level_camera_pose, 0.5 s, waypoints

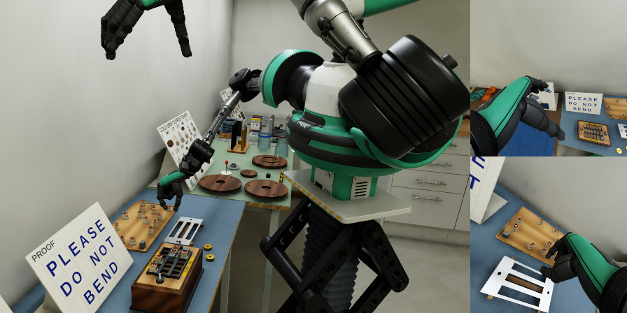R -180 519 1036, 5 100 -3, -97 5 23, 9, tips 15 30 125, 15 64 125, 7 44 74, -10 40 66, -21 39 60. L -134 16 582, -12 94 33, 94 0 34, 96, tips 15 12 123, 21 -106 124, 4 -106 125, -13 -107 122, -28 -104 102. Base. Camera 611, 2 31 95, 100 -6 0
R455630509505600497403505523009t500500500i500500500m500500500r500500500l500500500 L466504396488594533594500534096t500500500i500500500m500500500r500500500l500500500 B500500500

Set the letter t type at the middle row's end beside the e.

R448640544501600499403501526009i499499500l501500499
